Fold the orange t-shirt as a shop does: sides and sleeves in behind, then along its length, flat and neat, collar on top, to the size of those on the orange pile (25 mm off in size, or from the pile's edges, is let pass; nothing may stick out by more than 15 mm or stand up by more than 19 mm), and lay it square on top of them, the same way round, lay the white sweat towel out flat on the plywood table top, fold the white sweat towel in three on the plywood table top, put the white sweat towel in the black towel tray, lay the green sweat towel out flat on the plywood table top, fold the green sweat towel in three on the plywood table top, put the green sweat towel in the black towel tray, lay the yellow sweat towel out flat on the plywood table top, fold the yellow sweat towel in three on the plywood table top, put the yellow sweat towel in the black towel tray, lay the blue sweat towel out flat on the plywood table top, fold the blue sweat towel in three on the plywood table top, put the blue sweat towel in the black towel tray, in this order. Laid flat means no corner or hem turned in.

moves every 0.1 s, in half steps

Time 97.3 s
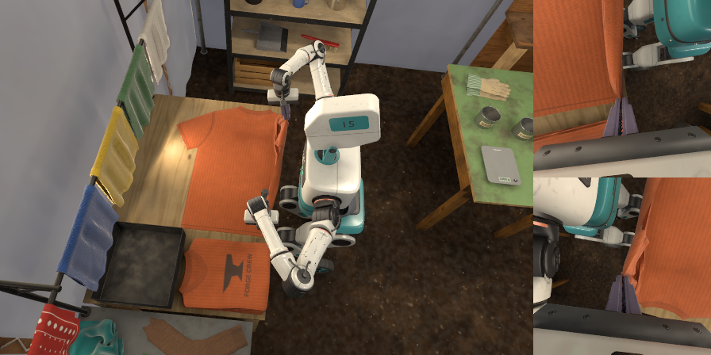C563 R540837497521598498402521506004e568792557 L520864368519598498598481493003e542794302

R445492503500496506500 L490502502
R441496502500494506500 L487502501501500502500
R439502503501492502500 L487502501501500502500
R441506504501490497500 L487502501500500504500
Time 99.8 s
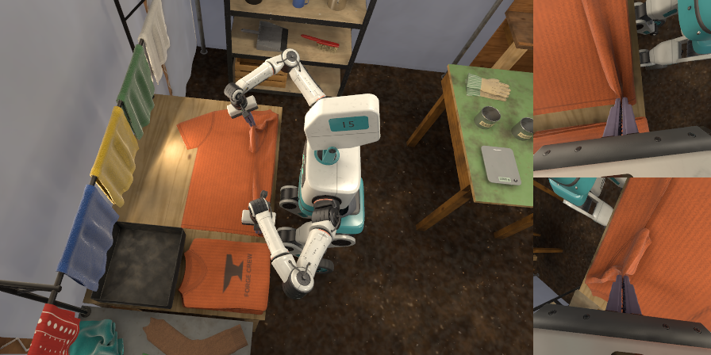C563 R502857500530595508409531473004e539792542 L512867368503600500600497492003e543796301

R496500500494496517500 L499502498499500503500
R494500500493496520500
R494502500492496523500 L500500500
R494504500493494525500 L500502500501500502500
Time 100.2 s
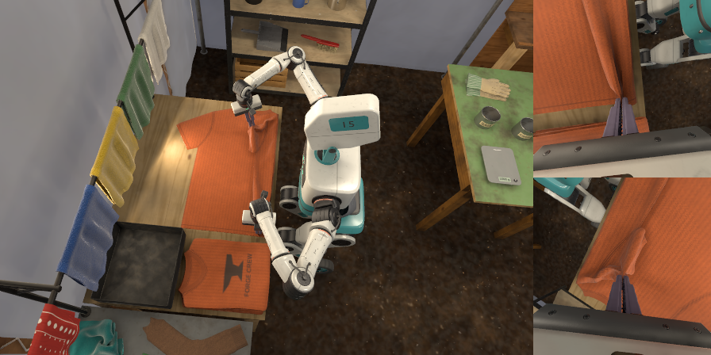C563 R500857500514599504406515469004e545793547 L512868368502600500600498493003e543796301

R493504499491494525500
R491504499489494526500 L500502500499500503500
R490506502490494528500 L500502500499500503500
R490506502490494530500 L500502500
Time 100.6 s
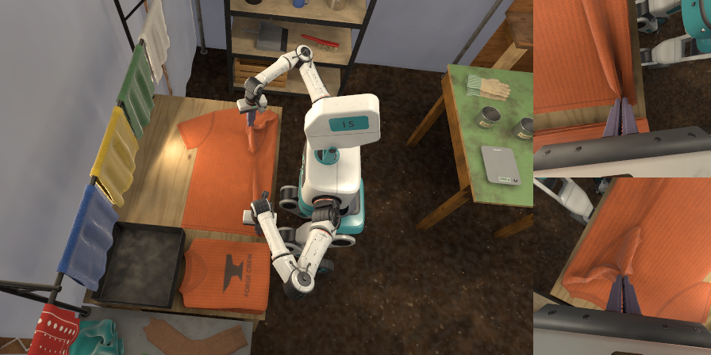C563 R498858500494600497407493464004e554797554 L512868368501600500600499493003e543796301

R491508499490494528500 L498502501501500502500
R489510500490494528500 L498502501500500504500
R488512503487494527500 L500504500500500504500e506496498
R490514502487492527500 L500502500
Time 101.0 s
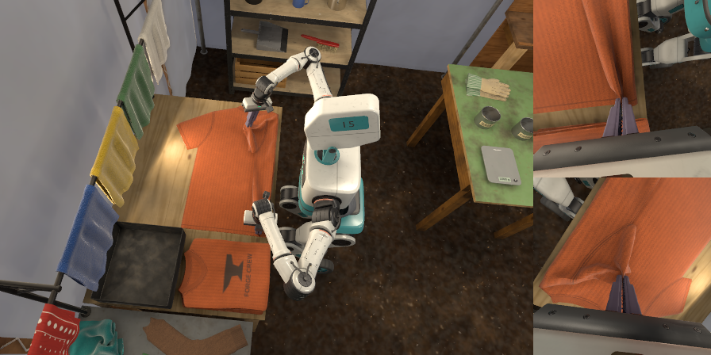C563 R496860500473596488412471462003e566805560 L512869368498600500600502493003e544796300

R492518501489494526500 L497502499501500504500
R494520500490494523500
R497522499 L500502500499500503500
R500526500 L500504500499500503500
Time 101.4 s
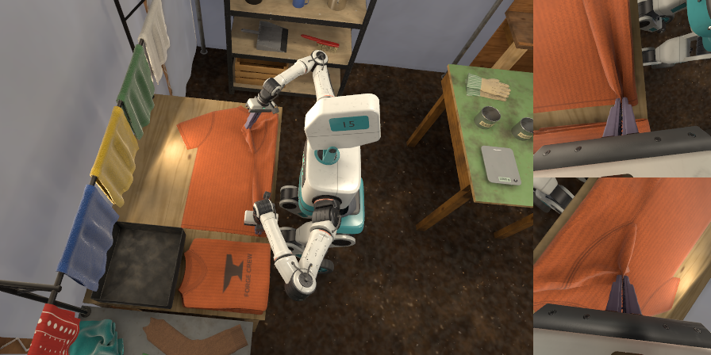C563 R495865500462590481419457461003e576813563 L511869368496600500600504493003e545796300

R499528503501500497500 L498504501
R501526502502500495500 L498504501501500502500
R501516502
R500506500 L500502500501500502500
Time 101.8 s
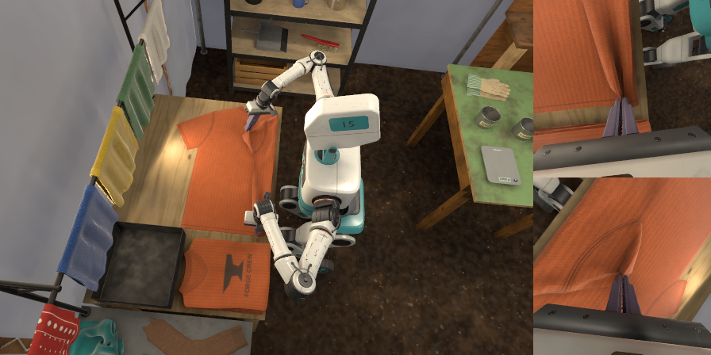C563 R495869501464592482418460460003e575813563 L511870368495600500600505493003e545797300

hold
hold
R497500497503500497512 L496498500500500500512
R492500497504500494534 L491496499500500500534
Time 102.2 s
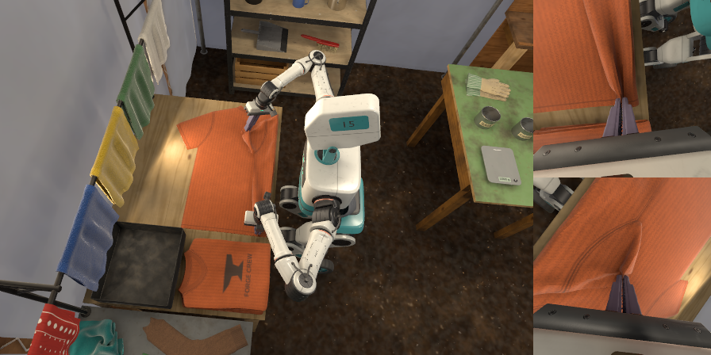C563 R494869500465592483417461460003e573813563 L511870368495600500600505493006e545797300

R490496496507500486500e456468488 L483494500
R490490496510500481538e442458480 L479490502500500500524
R487484494511500478500e438458475 L477486503
R487482494509500479516e441462472 L477482503499500498500
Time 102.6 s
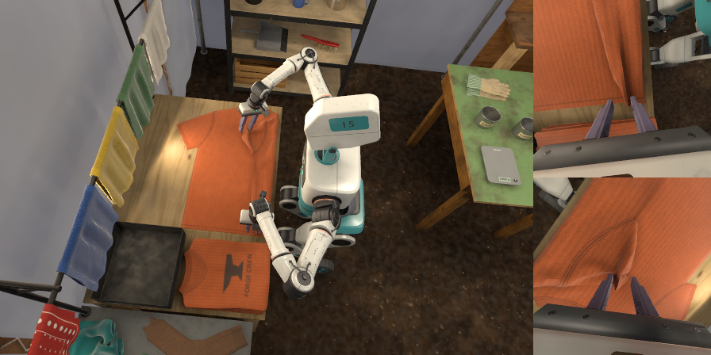C563 R492867499479597490413476458043e562805559 L506868369495600500600505493040e543795301

R485480495510500481500 L477478503499500496500
R486480497510500481500 L477476503499500496500
R486478497510500481500 L481478501500500496500
R486478497508500484500 L484478502
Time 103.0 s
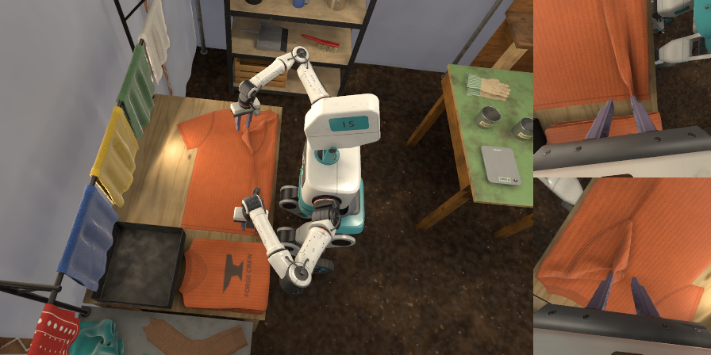C563 R489862499493600497410492457043e550798552 L502862369499600500600501493040e540792304

R488480498507500486500 L488480503499500498500
R491484499506500489500 L493482503499500498500
R494490500504500494500 L496488501
hold
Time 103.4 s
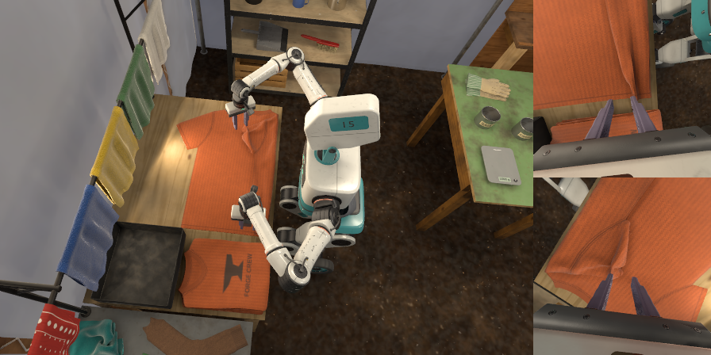C563 R487859498500600500410500456043e544795547 L500859369500600500600500493040e539790305

R500500500500500500500
hold
R502502499500500500505
R509502494500502500500 L511504500
R517502489500504500510 L520506501500500500504
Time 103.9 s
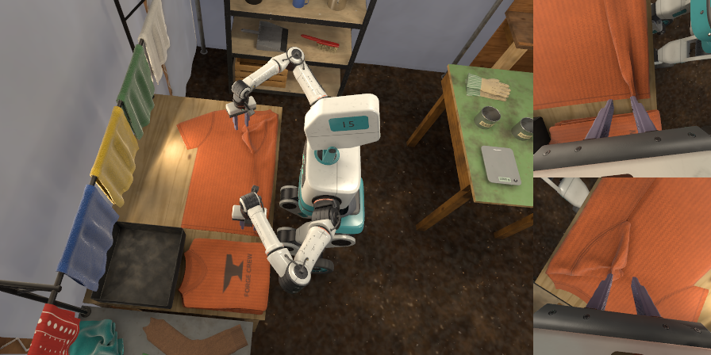C563 R488860498500600500410500457053e544795547 L502860370499600500600500493040e539791305

R523502487500504500500 L526508500e512500493
R523506487500504500505 L526512500502500499507
R523510487500506500500 L528514500
R523512487500506500507 L525516498499500498504
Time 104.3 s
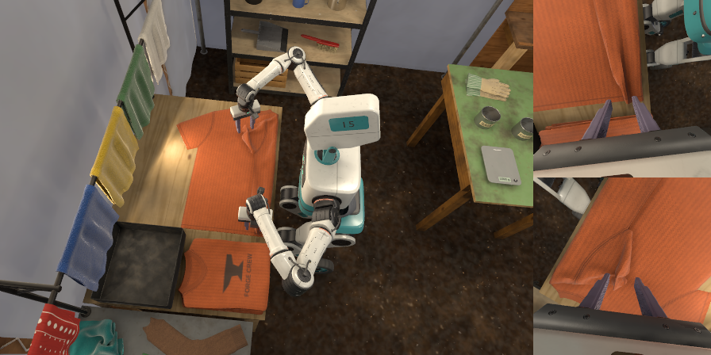C563 R493861495500600501408500461065e546795548 L508862370500600500600500493051e542792303

R520516490497506499500 L521518498
R512520493497506499500 L515520500
R507524495 L509524501
R503528497500502500495 L504526500502500499496
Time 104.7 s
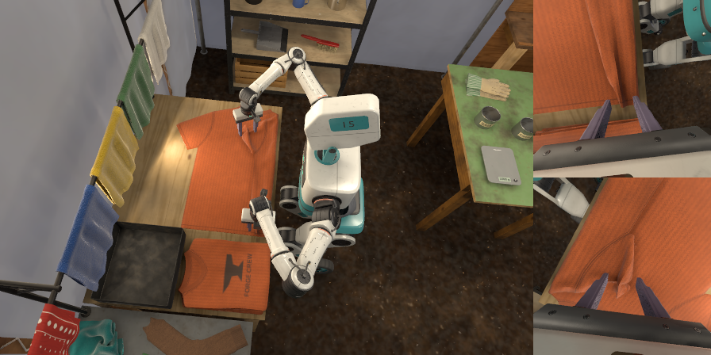C563 R496866493500600500407500464065e546796549 L510867369500600500600500493051e542794302

R502528499 L502524499
R505522502500500500473e503502503 L504518499500500500477
R513514506 L511510500
R518506508500500500471 L519506499
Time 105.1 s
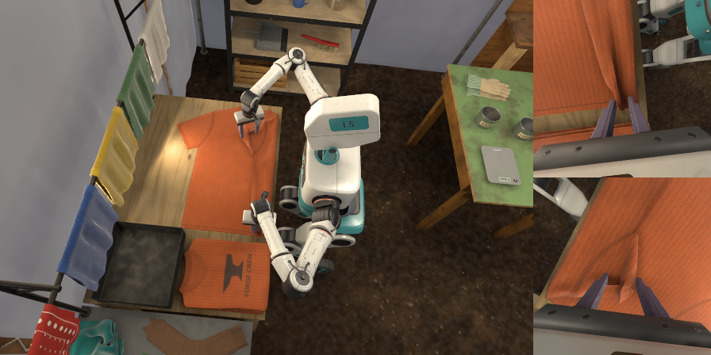C563 R498870494500600500407500464065e547797550 L512871369500600500600500493028e542796301

R516510507 L514508498
R508518503 L506514500
R503522501 L503518501500500500497
R500518500 L500518500e495516498
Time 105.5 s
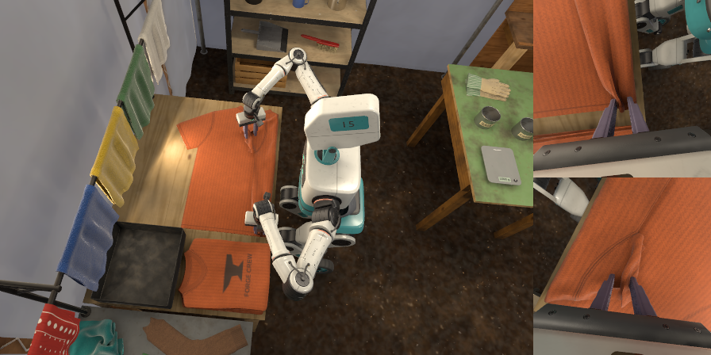C563 R499874494500600500407500464036e548799551 L514874369500600500600500493025e543797300

R500510500
hold
L500500500
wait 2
R500502500 L500502500
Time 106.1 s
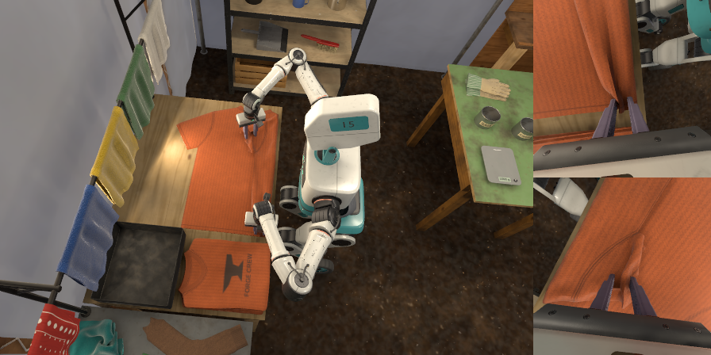C563 R499874494500600500407500464036e548800551 L514875369500600500600500493025e542799300

R500504500 L500504500
hold
L500504500
R500502500
hold
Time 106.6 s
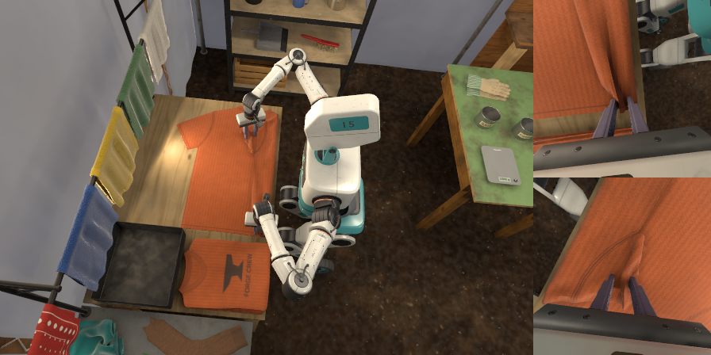C563 R499875494500600500407500464036e548800551 L514875369500600500600500493025e542799300

L500504500
R500502500
hold
R500502500500500500506 L500502500500500500506
R497502499 L498502501
R495502498500500500512 L496504500500500500511
R492502497 L494504500
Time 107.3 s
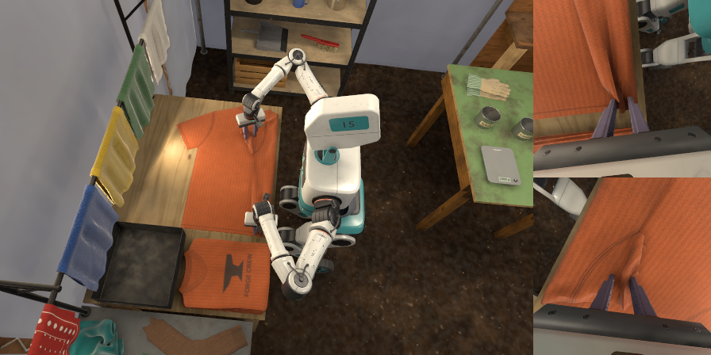C563 R499875494500600500407500464046e548800551 L513875369500600500600500493035e542799300

R492502497500500500518 L492502501500500500515
R495502498 L494502500
R495502498500500500505 L494504500500502500506
R492502497 L494504500
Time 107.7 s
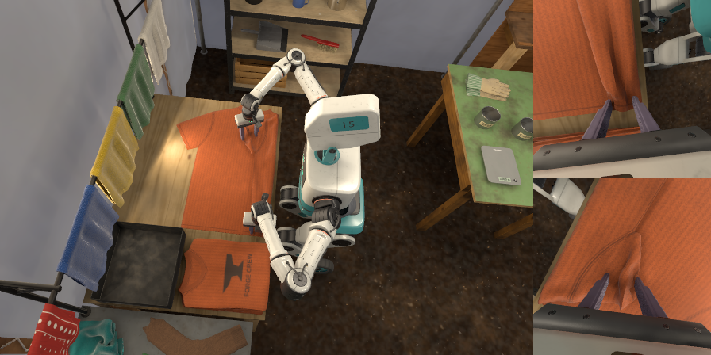C563 R497875494500600500407500464059e546800550 L512875369500600500600500492047e541799301

R492502497500500500506 L494504500500500500505
R493504499 L492504501
R493504499500500500506 L492504501500500500505
R492504497 L492504501
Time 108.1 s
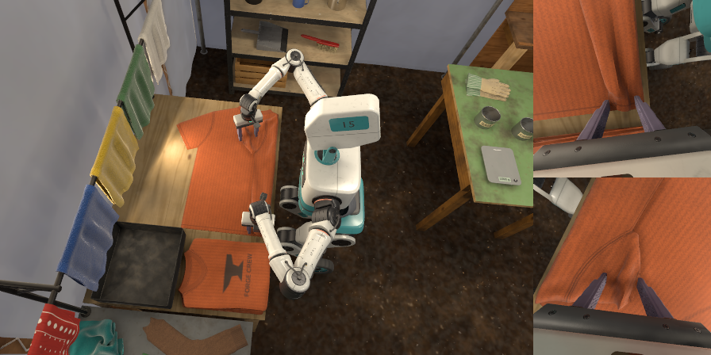C563 R496875493500600500407500464071e545800549 L511875370501600500600499493058e540799301

R493504499500500500506 L494504500501500502505
R493504499 L491504499
R493504499501500502505 L492504501500500500505
R490504497 L492504501
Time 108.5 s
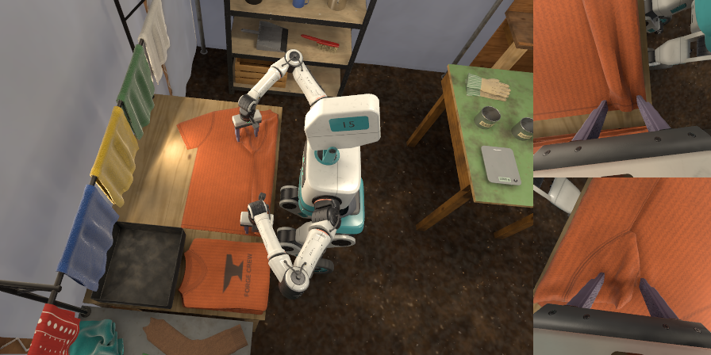C563 R495876493500600500407500464082e544799549 L509875370501600500600499493068e540798302

R493504499 L494504500
R495504498498500501500 L494504500
hold
hold
hold
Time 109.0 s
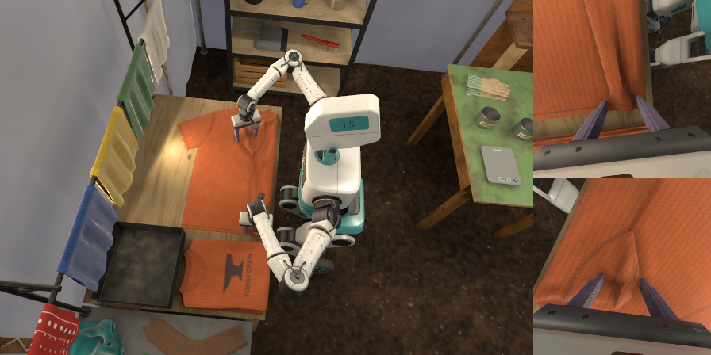C563 R494876492501600500407501464082e543799548 L509875370501600500600499493068e539798302

R498492501 L498494501
R498480501500500504500 L498482501
R498472501 L500476500
R500468500500500504500 L501474502
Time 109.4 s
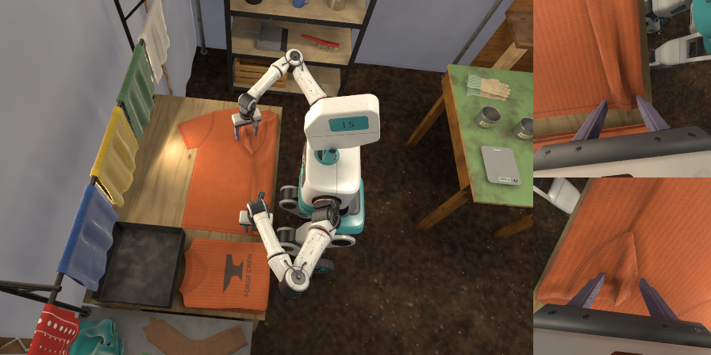C563 R494872492499600500407499464082e544799549 L509872370501600500600499493068e540798302

R500472500499500503500 L501476502
R503480503499500503477 L501482502499500498481
R509490507499500503500 L506492504
R518498512498500501460 L514498507500500500462
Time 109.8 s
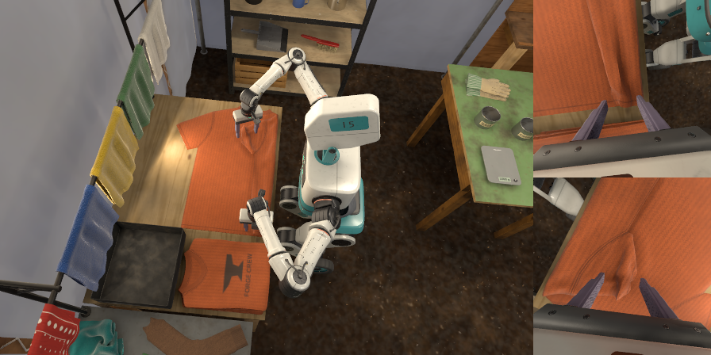C563 R495867493497600499407497464082e547798550 L509869370502600500600498493066e540796302

R530500520500500500460 L525500509
R538500525500500500460 L532500511500500500467
R540500525500500500460 L532500509
R532502521500500500465 L525502507500500500497e503492501
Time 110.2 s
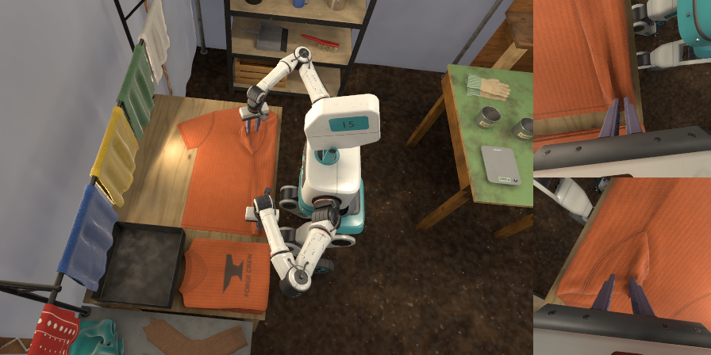C563 R502867498496600499407496464025e555801555 L515868372501600500600499493011e541796302

R518506512 L515506505
R509510505 L507510501
R503520501 L503518501
R500526500 L500522500
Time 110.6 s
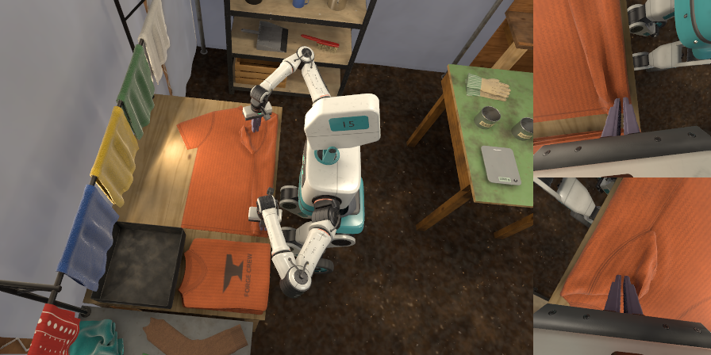C563 R505870500496600499407496464007e557802557 L517871373501600500600499493006e540796302

R500530500 L500524500
R500526500 L500522500
R500516500 L500514500500500500497
R500506500500500500497
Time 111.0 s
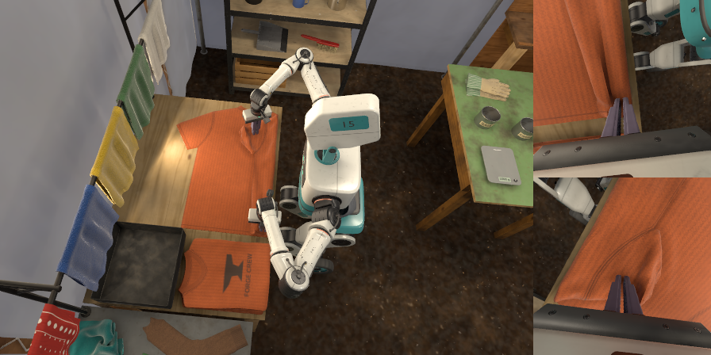C563 R505875500496600499407496464007e557804557 L517875373501600500600499493006e539797302

hold
hold
R500500500500500500508
L500502500500500500508
hold
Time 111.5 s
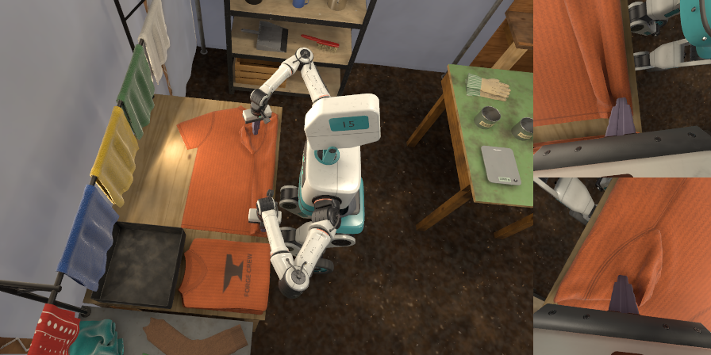C563 R505875500497600499407496464000e557804557 L517875373501600500600499493000e539797302

hold
hold
hold
R500502500
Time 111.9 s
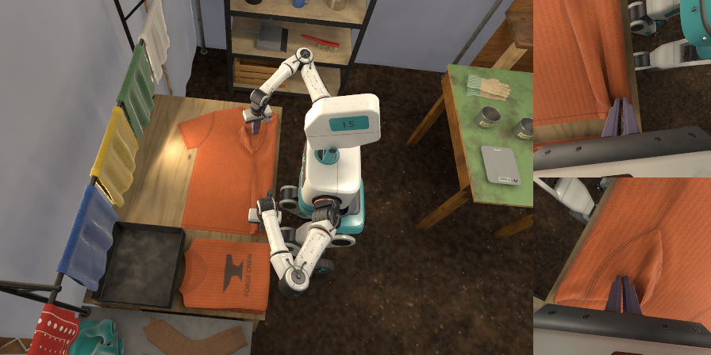C563 R505875500496600499407496464006e557804557 L517875373501600500600499493006e539797302

L500502500
R500504500
L500504500
hold
hold
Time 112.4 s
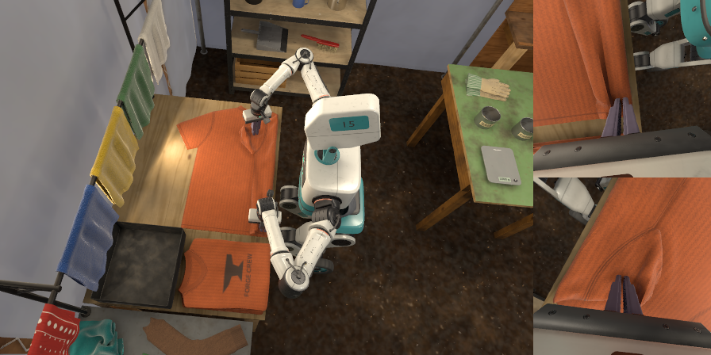C563 R505875500496600499407496464006e557804557 L517875373501600500600499493006e539797302

R500502500500500500510 L500502500499500498508
R497502499 L496502500
R492502497500500500520 L492504501500500500517
R490502496 L489504500
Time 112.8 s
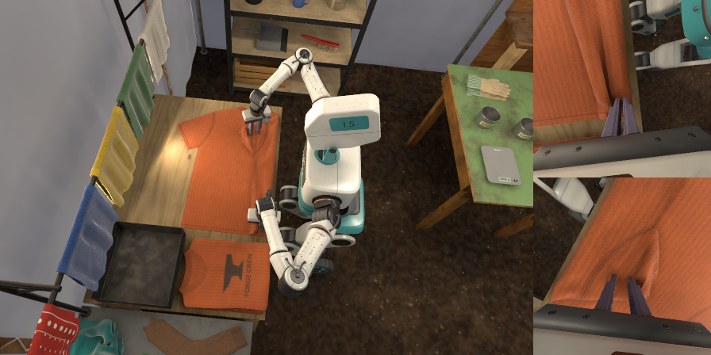C563 R504875499496600499407496464026e556804557 L517875373501600500600498493011e539797303

R488502496499500498511 L489502500500500500525
R487500494 L487502501
R488502496500500500510 L487504501500500500509
R488502496 L489504500
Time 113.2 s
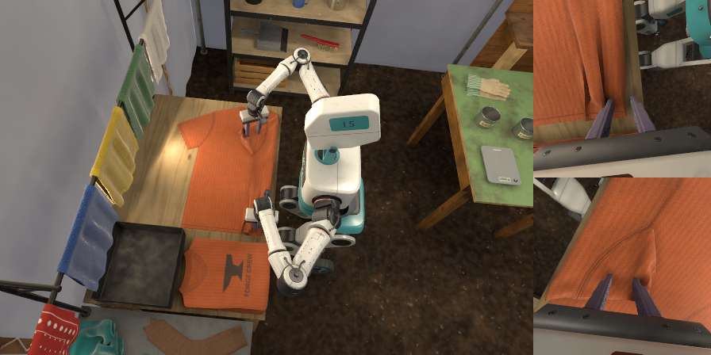C563 R502875498497600498407497465047e554803555 L514875373501600499600499493039e538797303

R487502494501500502511 L489502500502500499509
R487504494 L487504501
R487504494500500500511 L490504502500500500509
R485502495 L490504502
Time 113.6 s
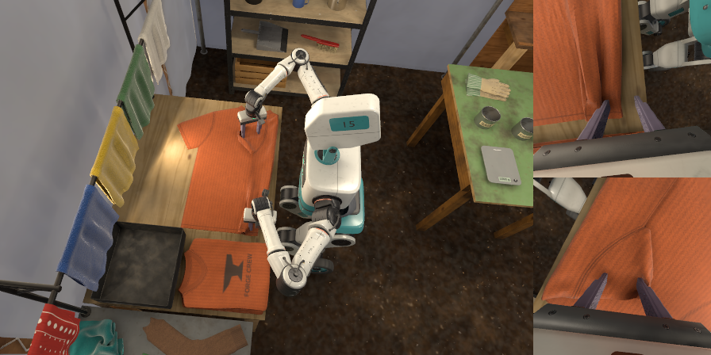C563 R499875497497600499407497465068e551803554 L512875373501600500600499493057e537797304

R488502496500500500510 L489504500500500500509
R488502496 L489502500
R487502494500500500511 L489502500499500498509
R487502494 L487504501
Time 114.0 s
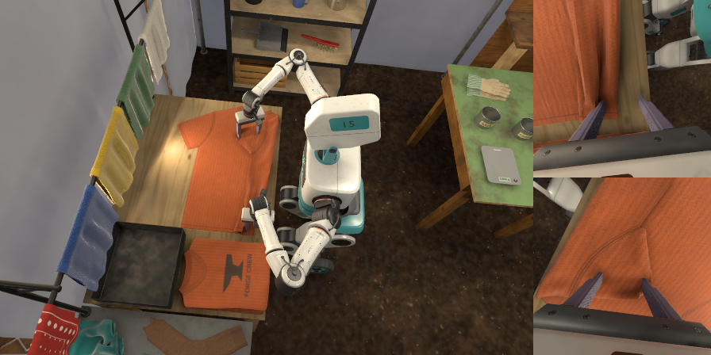C563 R497875496498600499406497465089e549802553 L510875374501600499600499492075e536797304

R487502494501498502510 L487504501501500497509
R487502494 L489504500
R487502494498500501511 L491504499500500500509
R485502495 L489504500
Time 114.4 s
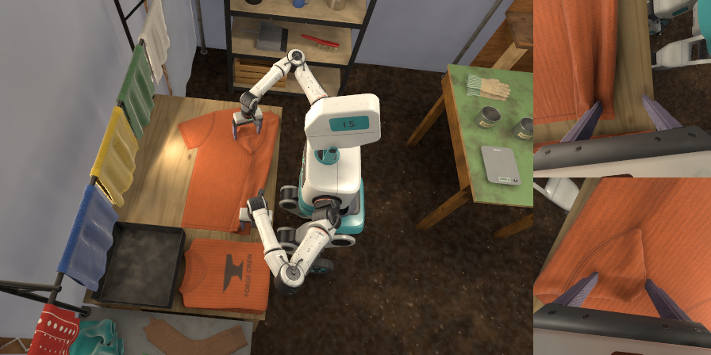C563 R494875496497600499407497465110e547802551 L508875374501600500600499492092e535797305

R488502496 L489504500
R490502496 L492504501
hold
hold
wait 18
